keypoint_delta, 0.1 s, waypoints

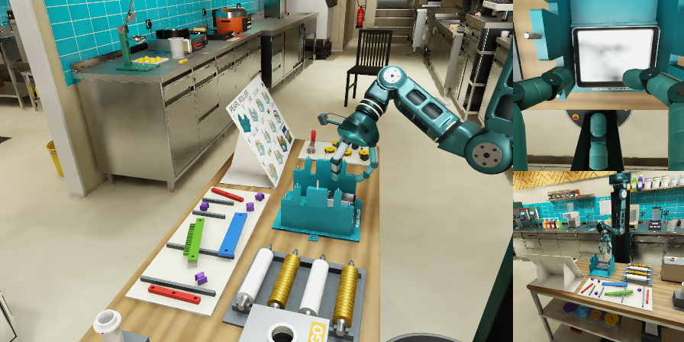R 214 445 827, -21 98 2, 73 14 67, 57, tips 0 -38 152, 32 18 152, -31 18 152. Base. Camera 603, -1 47 88, 100 3 0

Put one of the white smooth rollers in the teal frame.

R438469449500500494511500505t500497500i504503500m496503500 B499500500
